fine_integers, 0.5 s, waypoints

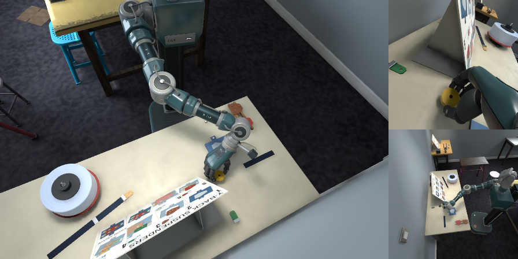R 685 67 32, 28 7 -96, 26 -97 1, 35, tips 14 21 124, 22 72 125, 4 70 125, -12 65 122, -28 67 109. Base. Camera 969 -130 954, -48 14 -87, 21 98 4
68496,6683,3246,-30484,-4065,-4562,3545,1449,2081,12400,2173,7205,12544,393,7047,12509,-1203,6501,12156,-2792,6691,10905,0,0,0

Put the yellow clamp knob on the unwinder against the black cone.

65680,170,8003,-30034,-5782,-4559,2076,1678,4451,11766,2074,5604,12137,395,6139,12322,-1206,6507,12159,-2795,6692,10903,1,-1,2
